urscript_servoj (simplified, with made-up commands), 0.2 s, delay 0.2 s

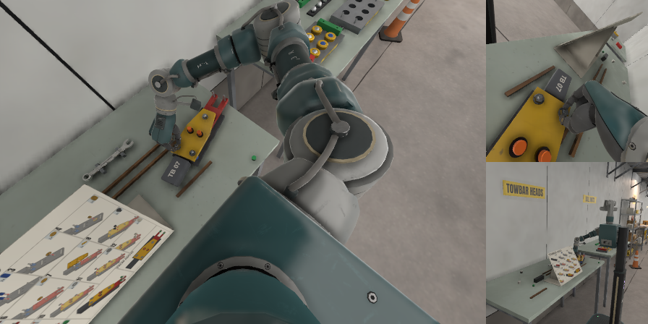R joints 74 48 -100 93 -64 55 104, 463 -104 64, -1 -1 -100, -28 96 0, 4, tips 15 34 124, 16 60 126, 7 45 63, -10 43 56, -22 42 51. Torso joints 794. Base. Head -49 69. Camera 90 -46 639, 23 -27 -93, -76 -65 0
servoj([1.3002, 0.8387, -1.7414, 1.6239, -1.1114, 0.9664, 1.8118])
rq_move(245)
set_thumb([0.015, 0.034, 0.124])
set_index([0.016, 0.060, 0.126])
set_middle([0.007, 0.045, 0.063])
set_ring([-0.010, 0.043, 0.056])
set_little([-0.022, 0.042, 0.051])
set_torso([0.794])
set_base([0.000, 0.000, 0.0000])
set_head([-0.8593, 1.2002])

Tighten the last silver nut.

servoj([1.3339, 0.9325, -1.8221, 1.7756, -1.2735, 0.6851, 2.2387])
rq_move(255)
set_thumb([0.019, 0.050, 0.118])
set_index([0.019, 0.043, 0.120])
set_ring([-0.011, 0.042, 0.056])
set_base([0.000, 0.000, 0.0001])
set_head([-0.8583, 1.2002])
